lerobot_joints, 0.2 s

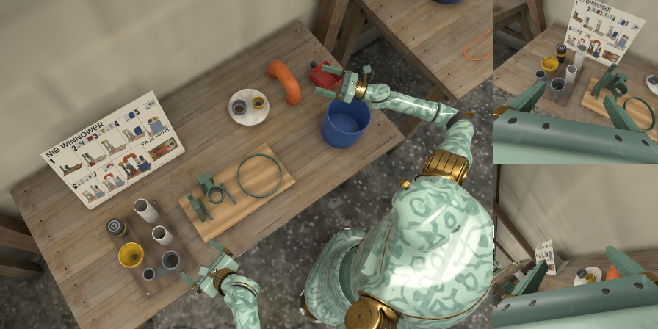R joints -8 58 11 113 -8 -1 -97, 553 -417 246, 97 23 3, 23 -93 -27, 110. L joints 52 67 -27 125 -152 87 11, 561 330 295, 77 -9 -64, -14 -99 -2, 110. Torso joints 254. Base. Camera 376 373 1495, 17 -29 -94, -85 -53 0
{"right_j1.pos": -8.1, "right_j2.pos": 58.5, "right_j3.pos": 11.3, "right_j4.pos": 113.4, "right_j5.pos": -7.7, "right_j6.pos": -1.2, "right_j7.pos": -97.1, "right_grip.pos": 100, "left_j1.pos": 52.2, "left_j2.pos": 66.6, "left_j3.pos": -26.6, "left_j4.pos": 124.8, "left_j5.pos": -152.2, "left_j6.pos": 86.9, "left_j7.pos": 11.2, "left_grip.pos": 100, "t1.pos": 253.6, "forward.pos": 0.0, "left.pos": 0.0, "turn_left.pos": 0.0}

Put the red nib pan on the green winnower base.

{"right_j1.pos": -2.5, "right_j2.pos": 70.4, "right_j3.pos": 1.3, "right_j4.pos": 113.4, "right_j5.pos": 6.4, "right_j6.pos": -22.5, "right_j7.pos": -86.1, "right_grip.pos": 100, "left_j1.pos": 50.7, "left_j2.pos": 67.1, "left_j3.pos": -28.3, "left_j4.pos": 126.4, "left_j5.pos": -161.9, "left_j6.pos": 91.9, "left_j7.pos": 21.1, "left_grip.pos": 100, "t1.pos": 253.7, "forward.pos": 0.0, "left.pos": 0.0, "turn_left.pos": 0.0}
